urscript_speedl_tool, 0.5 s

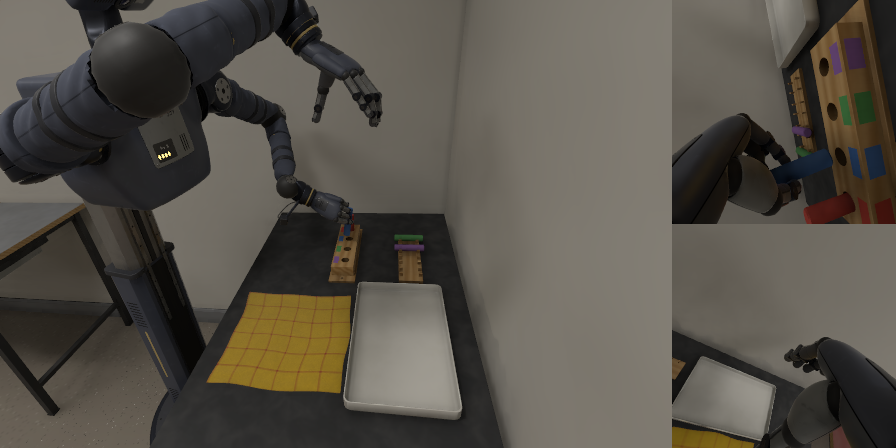R 7 161 674, 0 100 0, 95 0 -32, 96, tips 15 -12 123, 21 106 124, 4 106 125, -13 107 122, -28 104 102. L 0 568 997, 63 62 48, -61 0 80, 9, tips 16 -30 124, 15 -62 125, 6 -45 63, -10 -43 56, -22 -42 51. Camera 685, -3 50 86, 100 7 0

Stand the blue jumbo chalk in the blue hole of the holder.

speedl(in_tool([0.000, 0.000, 0.000, 0.00, 0.00, 0.00]), a=5) # right
rq_move(0) # right
set_thumb([0.000, 0.000, 0.000]) # right
set_index([0.000, 0.000, 0.000]) # right
set_middle([0.000, 0.000, 0.000]) # right
set_ring([0.000, 0.000, 0.000]) # right
set_little([0.000, 0.000, 0.000]) # right
speedl(in_tool([0.011, -0.001, 0.013, 0.00, 0.00, 0.00]), a=5) # left
rq_move(255) # left
set_thumb([0.000, 0.000, 0.000]) # left
set_index([0.000, 0.000, 0.000]) # left
set_middle([0.000, 0.000, 0.000]) # left
set_ring([0.000, 0.000, 0.000]) # left
set_little([0.000, 0.000, 0.000]) # left
